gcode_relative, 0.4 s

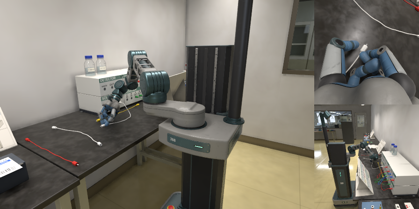R 78 -539 813, 70 4 -71, -21 -94 -26, 9, tips 0 -41 158, 4 0 151, 0 -13 138, 23 0 98. Base. Camera 811 331 1250, -80 -53 -29, -55 84 -2

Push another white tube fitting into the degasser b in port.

G91 G1 X0.7 Y0.0 Z-4.4 A0.0 B0.0 C0.0 S16.8
